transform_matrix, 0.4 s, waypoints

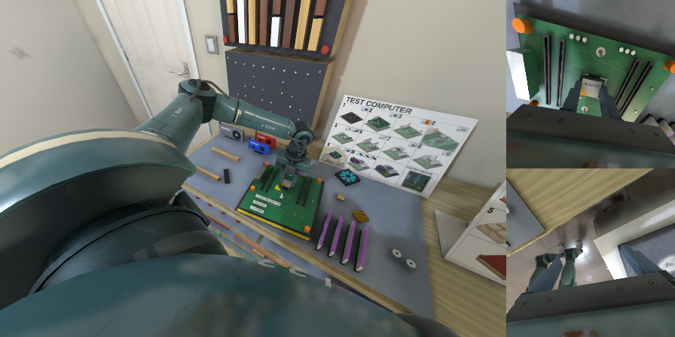R 362 -381 216, 0 0 -100, 0 -100 0, 110. L 475 275 54, -6 3 -100, 37 -93 -5, 33. Base. Head 46 44. Camera 86 59 541, 49 51 -70, 72 -69 0
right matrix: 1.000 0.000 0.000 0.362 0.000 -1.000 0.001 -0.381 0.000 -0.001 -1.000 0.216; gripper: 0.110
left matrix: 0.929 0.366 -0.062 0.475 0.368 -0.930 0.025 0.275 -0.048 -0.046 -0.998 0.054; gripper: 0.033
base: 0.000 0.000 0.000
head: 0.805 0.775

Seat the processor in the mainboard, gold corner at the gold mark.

left matrix: 0.929 0.365 -0.063 0.477 0.368 -0.930 0.026 0.273 -0.049 -0.047 -0.998 0.054; gripper: 0.000
head: 0.802 0.775
